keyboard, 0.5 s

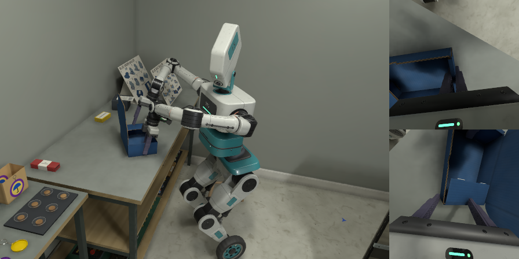R -242 793 1533, -30 93 -21, -86 -36 -38, 91. L -192 839 1315, -20 98 -8, 38 0 -92, 9. Base. Camera 1663, 4 46 89, 100 -9 0

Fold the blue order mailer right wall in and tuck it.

R> d1 f3 s3 i1 e2 x1 L> x9
